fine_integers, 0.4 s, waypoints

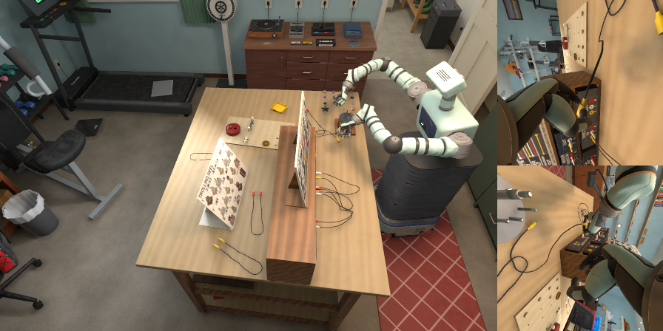R 581 -276 217, 70 -2 -71, 3 100 0, 10, tips 15 23 91, 14 55 92, 6 36 62. L 581 -33 151, 27 64 -72, -92 40 1, 3, tips 15 -28 90, 15 -48 91, 5 -38 53. Base. Camera 1112 1221 1413, 2 -65 -76, -100 4 -6
58094,-27644,21703,358,23670,-112,1034,1454,2296,9068,1435,5540,9204,551,3639,6221,58142,-3254,15069,-13360,20435,5515,280,1539,-2781,9027,1532,-4844,9114,544,-3798,5263,0,0,0

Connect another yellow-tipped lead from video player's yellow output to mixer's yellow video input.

58093,-27648,21699,360,23673,-118,1027,1397,2337,9141,1401,5520,9200,551,3642,6233,59588,-6091,21626,-7717,21141,3846,0,1568,-3231,8864,1632,-4544,8914,546,-3800,5254,-7,-4,0
